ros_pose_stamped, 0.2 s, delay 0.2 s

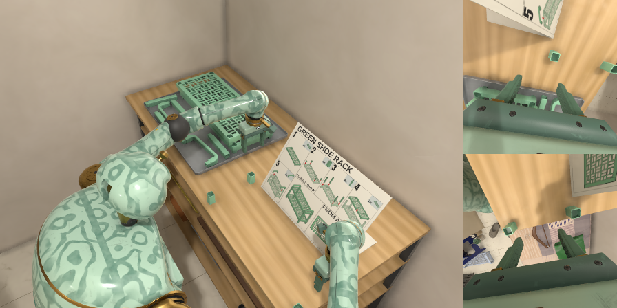R 555 -272 900, 0 0 -100, 100 -1 0, 70. L 682 286 922, 0 0 -100, -100 1 0, 70. Base. Camera 78 -537 1825, 38 63 -68, 85 -53 -1
right_pose: {position: {x: 0.5553, y: -0.2723, z: 0.9001}, orientation: {x: -0.711, y: -0.703, z: 0.002, w: 0.001}}
right_gripper: {position: 0.0702}
left_pose: {position: {x: 0.6823, y: 0.2864, z: 0.9225}, orientation: {x: -0.704, y: 0.710, z: 0.002, w: 0.001}}
left_gripper: {position: 0.0702}
base: {forward: 0.0000, left: 0.0000, turn_left: 0.000}

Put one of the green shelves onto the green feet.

right_pose: {position: {x: 0.5556, y: -0.2704, z: 0.9004}, orientation: {x: -0.711, y: -0.703, z: 0.003, w: 0.000}}
left_pose: {position: {x: 0.6826, y: 0.2884, z: 0.9214}, orientation: {x: -0.704, y: 0.710, z: 0.001, w: 0.000}}
base: {forward: 0.0054, left: 0.0424, turn_left: 0.000}
